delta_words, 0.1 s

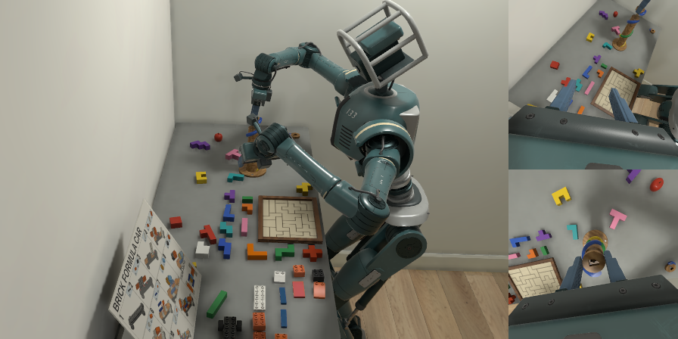R 26 911 1951, -17 99 0, 1 0 100, 39. L 23 829 1477, -23 71 67, 94 0 33, 62. Base. Camera 1135, 2 50 87, 100 -3 0

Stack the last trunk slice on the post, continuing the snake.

R down 14 near 1 tipaway 0 close 6
